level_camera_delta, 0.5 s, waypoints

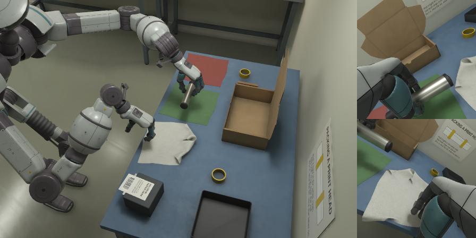R -152 1041 865, 2 100 0, 92 -2 -39, 75, tips 13 -27 146, 30 68 155, 6 68 155. L 48 969 1073, 0 100 -1, -96 0 29, 29, tips 21 -32 153, 29 -80 155, 6 -81 155. Base. Camera 1939, 0 74 68, 100 0 0

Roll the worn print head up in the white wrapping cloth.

R491492466489486465499t500500500i501500500m500501500 L500498499500500500485t501476494i501514495m500508497 B500500500
